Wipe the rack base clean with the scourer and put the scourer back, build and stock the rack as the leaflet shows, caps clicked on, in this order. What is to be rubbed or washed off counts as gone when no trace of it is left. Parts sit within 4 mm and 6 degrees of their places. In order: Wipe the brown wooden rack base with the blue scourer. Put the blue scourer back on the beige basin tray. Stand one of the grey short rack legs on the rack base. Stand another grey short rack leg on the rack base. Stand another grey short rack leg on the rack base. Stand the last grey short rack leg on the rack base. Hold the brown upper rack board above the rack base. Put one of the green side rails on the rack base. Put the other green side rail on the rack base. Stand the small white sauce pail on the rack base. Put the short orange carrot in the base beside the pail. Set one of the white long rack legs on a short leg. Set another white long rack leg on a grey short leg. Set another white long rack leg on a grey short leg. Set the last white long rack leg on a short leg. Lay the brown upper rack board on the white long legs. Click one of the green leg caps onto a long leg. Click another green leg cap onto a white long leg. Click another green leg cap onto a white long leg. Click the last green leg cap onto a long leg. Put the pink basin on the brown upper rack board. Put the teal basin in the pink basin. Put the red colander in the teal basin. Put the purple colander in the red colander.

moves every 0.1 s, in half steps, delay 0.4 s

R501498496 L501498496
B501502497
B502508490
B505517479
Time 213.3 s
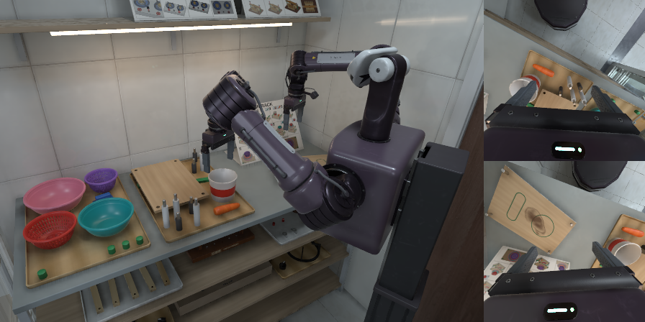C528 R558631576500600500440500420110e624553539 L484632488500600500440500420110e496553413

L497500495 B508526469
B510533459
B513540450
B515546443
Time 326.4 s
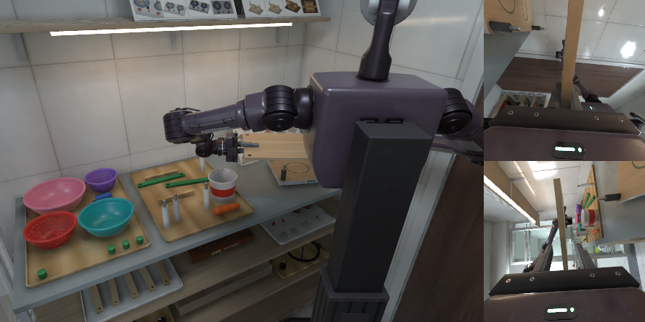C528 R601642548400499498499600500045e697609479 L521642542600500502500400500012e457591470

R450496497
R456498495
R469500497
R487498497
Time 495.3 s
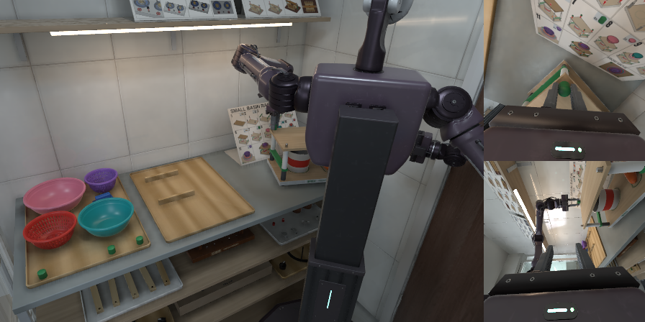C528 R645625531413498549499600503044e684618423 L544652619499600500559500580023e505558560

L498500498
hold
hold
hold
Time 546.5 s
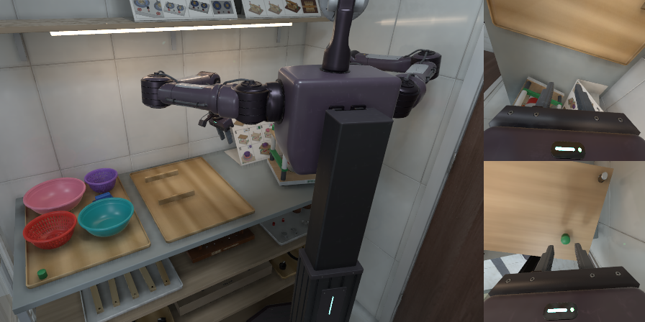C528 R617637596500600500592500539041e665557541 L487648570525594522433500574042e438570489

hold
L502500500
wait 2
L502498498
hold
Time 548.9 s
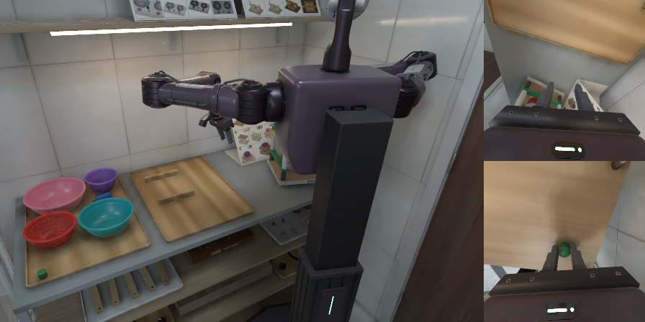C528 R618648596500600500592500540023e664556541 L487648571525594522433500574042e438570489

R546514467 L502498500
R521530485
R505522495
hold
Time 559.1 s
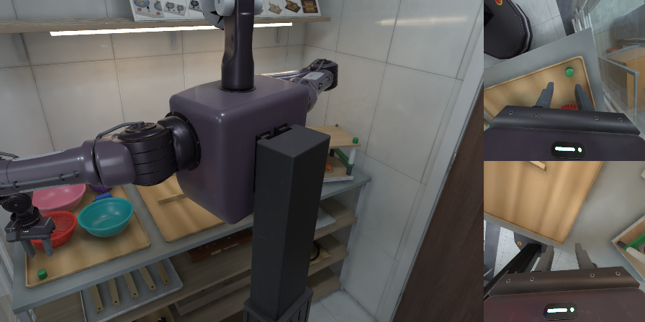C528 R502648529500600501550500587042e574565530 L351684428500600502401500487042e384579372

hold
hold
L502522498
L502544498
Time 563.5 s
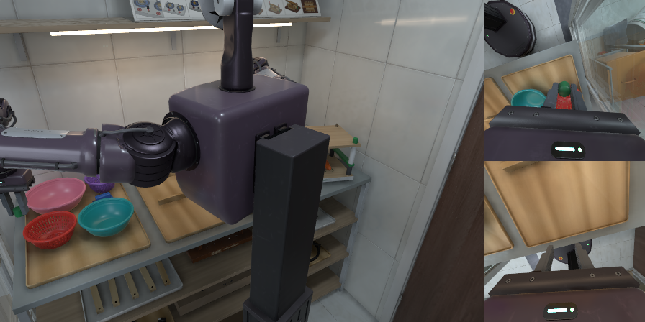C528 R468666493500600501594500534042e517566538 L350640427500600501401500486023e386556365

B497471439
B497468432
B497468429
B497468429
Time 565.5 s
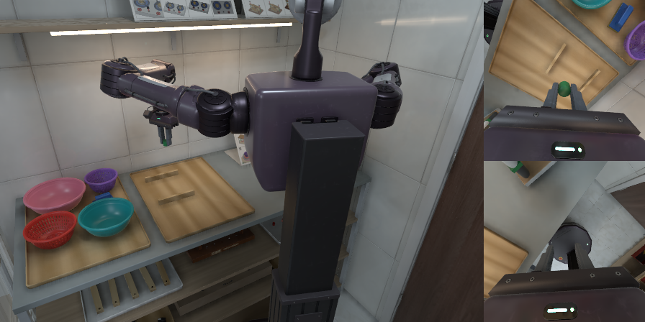C528 R569666525501600501594500465042e636566527 L436640551500600500415500553023e424556480

B512474437
B511478445
B509482456
B506487469
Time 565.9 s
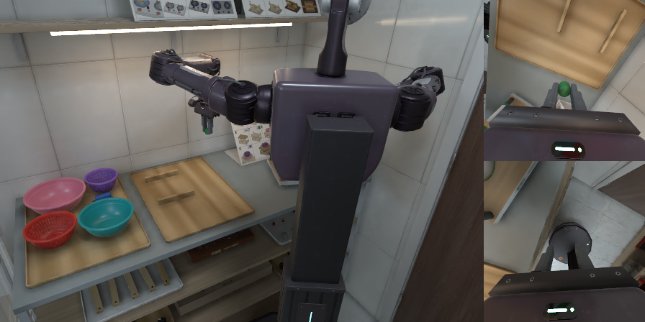C528 R600666525501600500584500446042e665566514 L476640580500600500428500570023e448556512

B504493484
L493500495 B503498492
B506498487
B511494473
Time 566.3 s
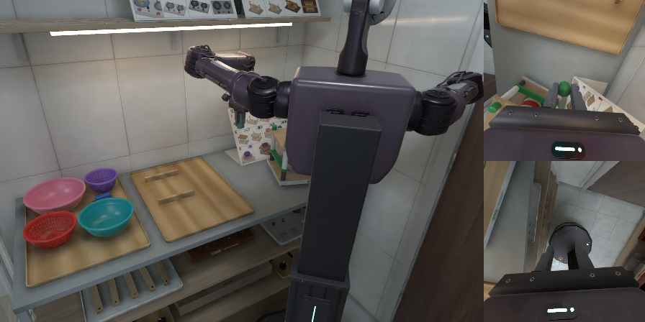C528 R620666522500600500576500435042e683566502 L505640593500600500439500579023e467556530

B517490459
B523487447
B527485437
B529484431
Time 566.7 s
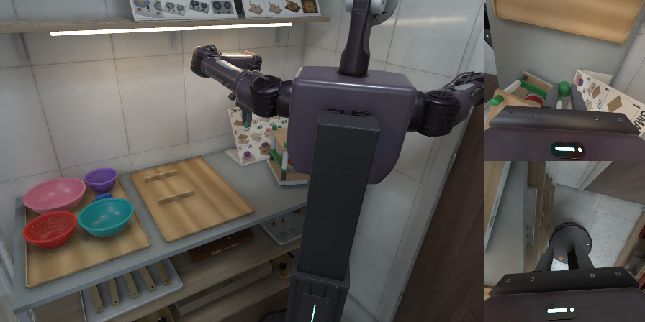C528 R624665521501600501572499431042e688566498 L512640598501600500443500582023e474556537

B529483429
B529483431
B527484434
B524486440
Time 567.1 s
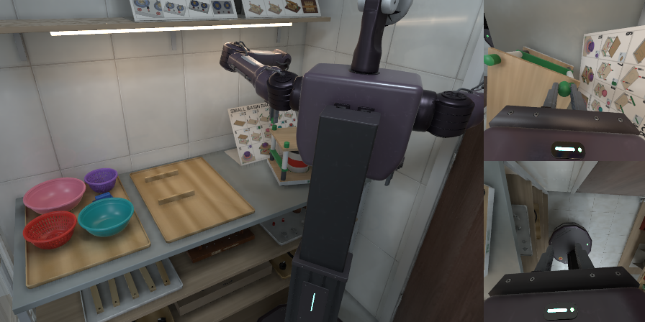C528 R648666519501600500558500419042e705566484 L553640615500600500459500591023e502556563

B521488450
B516491462
B510495476
B504498490
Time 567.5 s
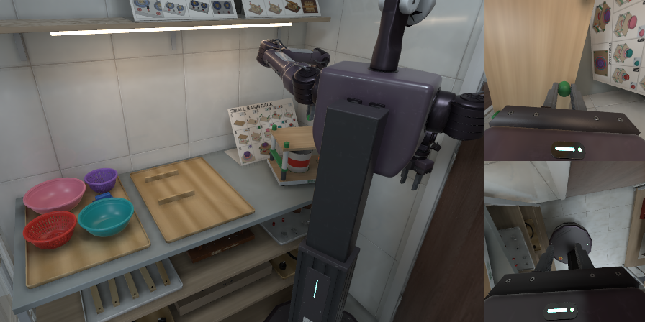C528 R671666511501600500541500409042e719566466 L597640625500600500478500598023e536556584

hold
hold
hold
hold
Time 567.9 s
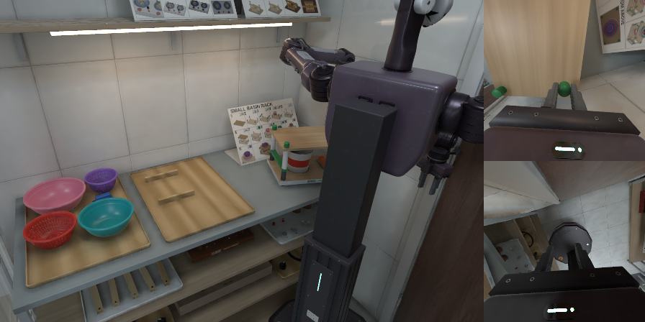C528 R680666507500600500533500406042e724566458 L616640626500600500486500599023e551556590

hold
hold
hold
hold
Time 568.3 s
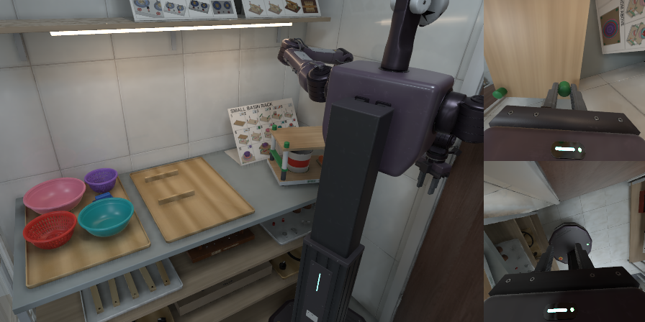C528 R679666507501600500533500406042e724566458 L614640626501600500486500599023e551556590

hold
L500474498e508482498
L504454499e513462495
L515462505e528464498
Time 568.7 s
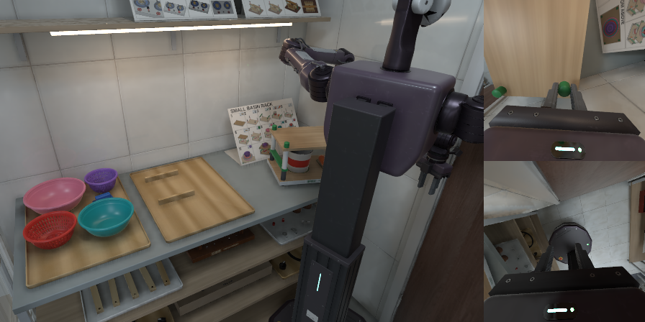C528 R679666507501600500533500406042e724566458 L615640626500600500486500599023e551556590

L527490512e546480504
L541522526
L546546533500498500500
L533552521
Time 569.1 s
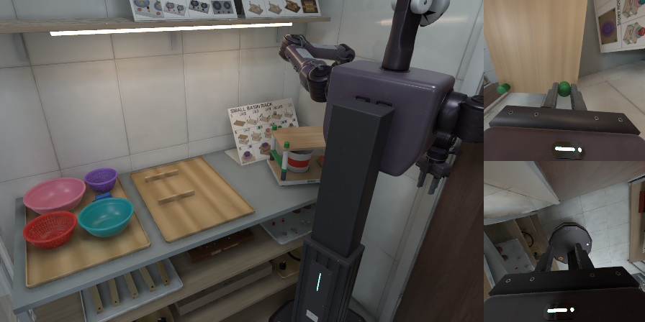C528 R679666507501600500533500406042e724566458 L616634627501600500486500599023e553550589

L516546509
L502526500
hold
L497496495502500500500
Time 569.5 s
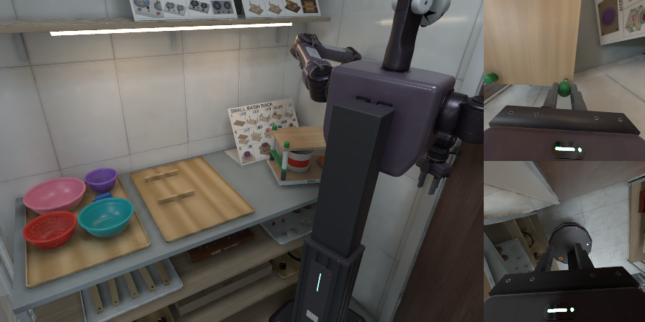C528 R680666507501600500533500406042e724566458 L624642633500600499485501599023e566552591

hold
hold
hold
hold
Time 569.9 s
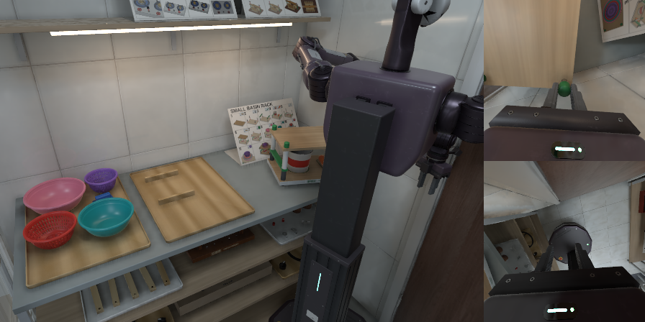C528 R679666507501600500534500406042e724566458 L624646633501600500485500599023e566554592

L499500496
L499504496
L501508496
L502510498
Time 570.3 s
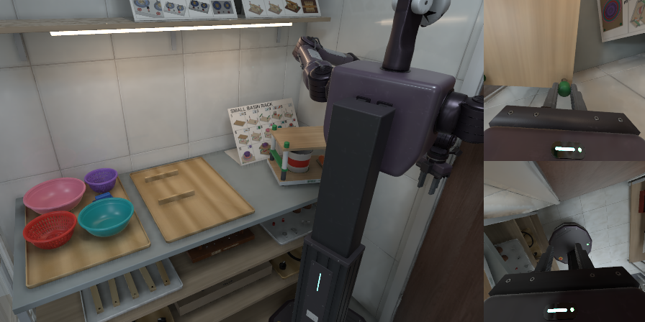C528 R679666507501600500533500406042e724566458 L625646633500600500485500599023e566554592

L500510498500500500500
L499508496
L499508496
L499510496
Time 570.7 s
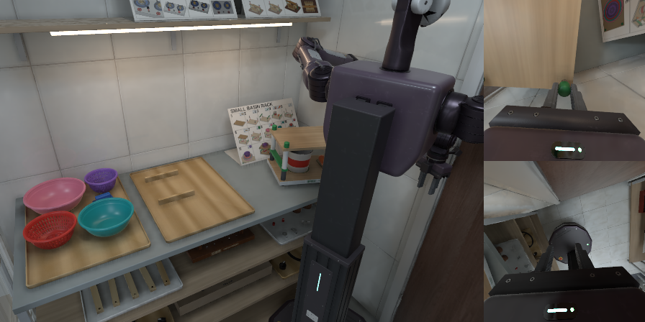C528 R679666507501600500533500406042e724566458 L625648633500600500485500599023e567555592

L499498496
hold
hold
hold
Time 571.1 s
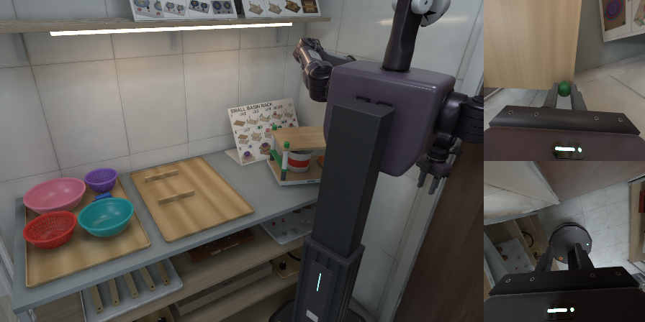C528 R679666507501600500533500406042e724566458 L625650633500600500485500599023e567556592

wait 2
L500496498
L499492496
L497488497
L497490497
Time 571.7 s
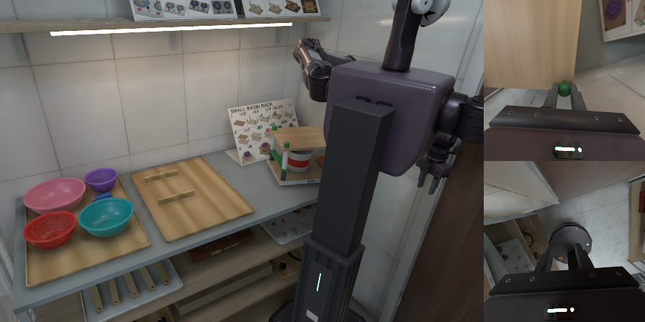C528 R679666507501600500533500406042e724566458 L625649633500600500485500599023e567555592

hold
L499498496
L499504496
L499508496
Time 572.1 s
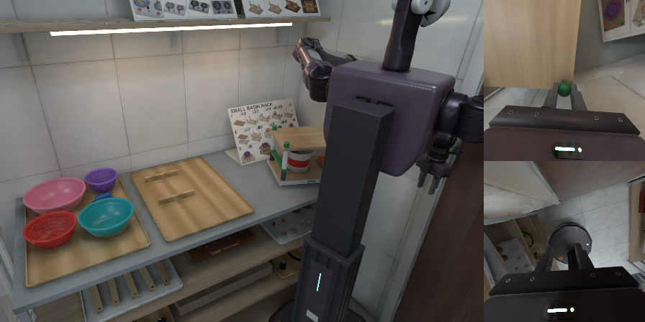C528 R679666507501600500533500406042e724566458 L625647633500600500485500599023e566555592

L500510498
L500510498
L499510496
L499508496
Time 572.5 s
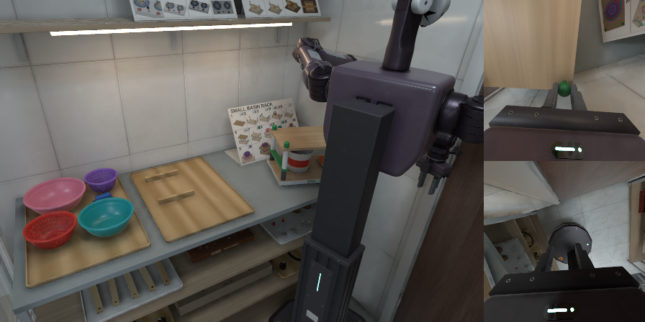C528 R679666507501600500533500406042e724566458 L625648633500600500485500599023e566555592

L499504496
hold
hold
L499500496
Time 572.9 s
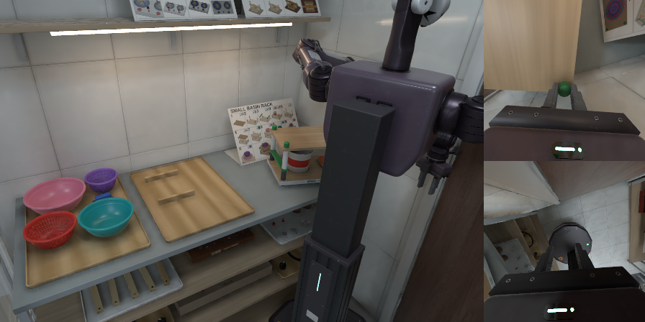C528 R679666507501600500533500406042e724566458 L625651633500600500485500599023e567556592

L499504496
L499508496
L499510496
L499512496
L499518496
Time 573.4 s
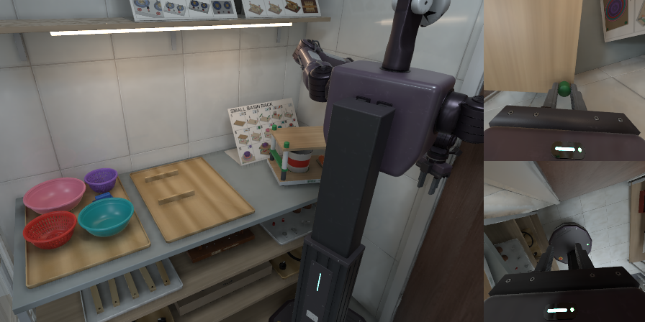C528 R679666507501600500533500406042e724566458 L625652633500600500485500599023e567557592

L498520498
L500498500500500500500
L498498498
hold
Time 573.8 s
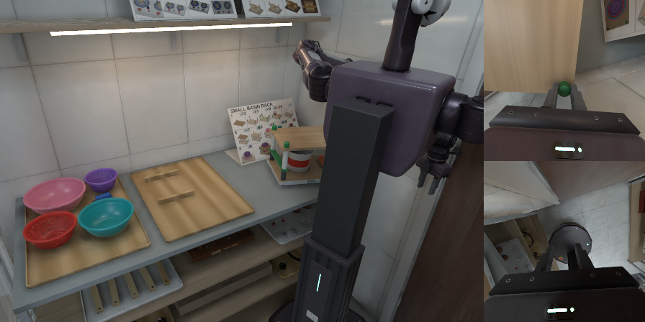C528 R679666506501600500533500406042e724566458 L625652633501600501485499599023e567557592

L497498497500500500500
hold
hold
L497498497500500500519
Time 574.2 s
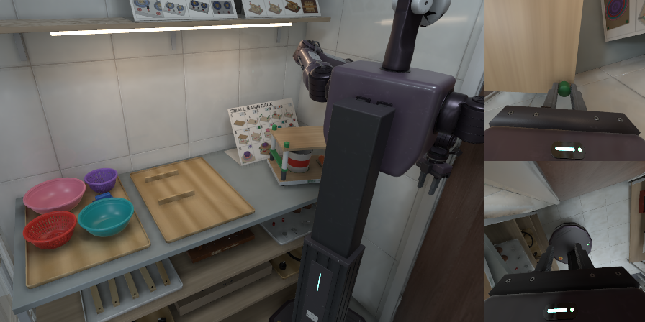C528 R679666507501600500533500406042e724566458 L625652634501600500485500599023e567557592

L497496497
hold
L499496496
hold
L501494496
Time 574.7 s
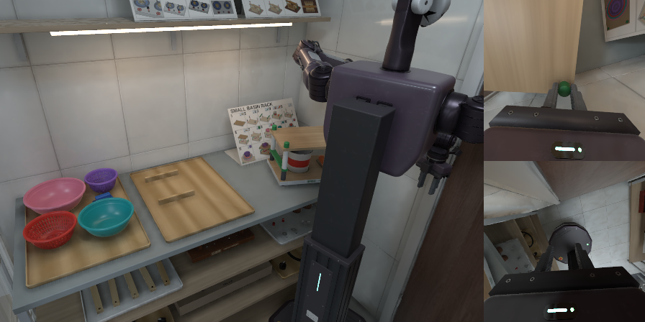C528 R679666507501600500533500406042e724566458 L625652633501600500485500599023e566557592

L499476496
L499456496
L499450496
L499454496
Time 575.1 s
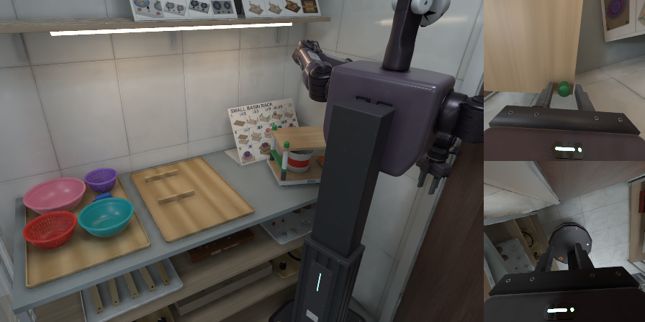C528 R679666507501600500533500406042e724566458 L625652633501600500485500599042e566557592

L499472496
L500490498
hold
hold
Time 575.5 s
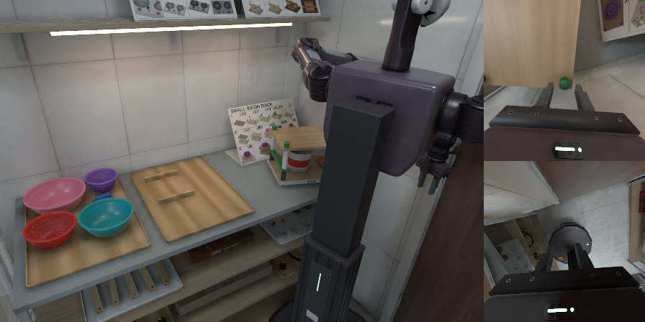C528 R679666507501600500533500406042e724566458 L625644633501600500485500599042e565554592

B499500501
B492503508
B479508522
L490496494500500500500 B464512537
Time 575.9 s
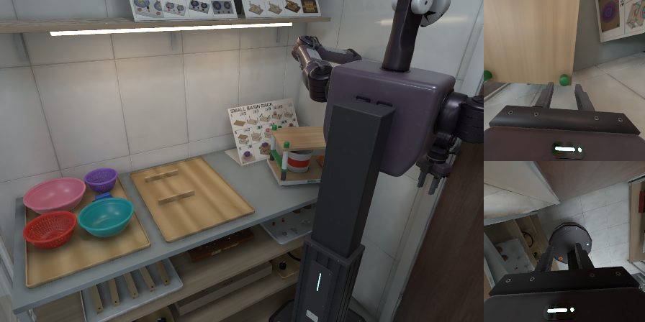C528 R679666507501600500533500406042e724566458 L625641634501600500485500599042e565553591

L482494494 B454515547
B449517552
B449517552
B455515546
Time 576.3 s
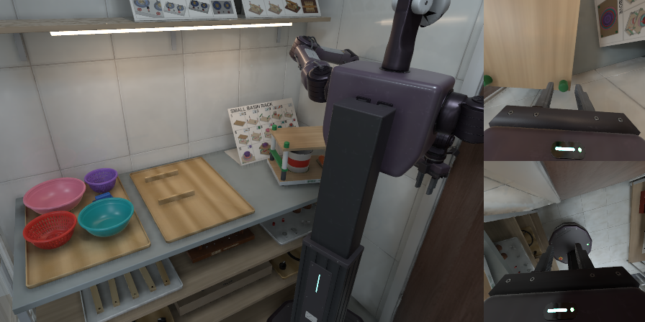C528 R674667508500600500538500407042e717566461 L614642632500600500481500598042e549553585

B466511535
B480506521
B492503510
B492508512
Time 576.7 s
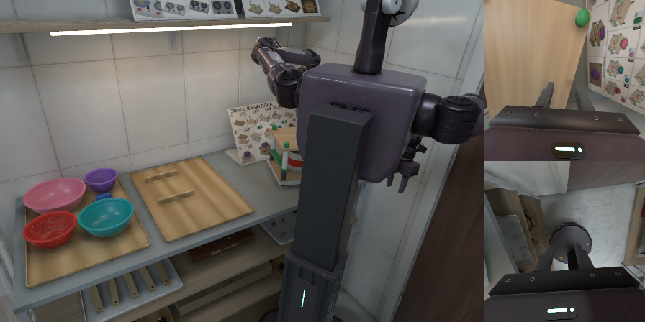C528 R643665506502600500552500414042e696566469 L563641619501600500466500594042e512553565

B481518526
B469527541
B460533551
B456534555
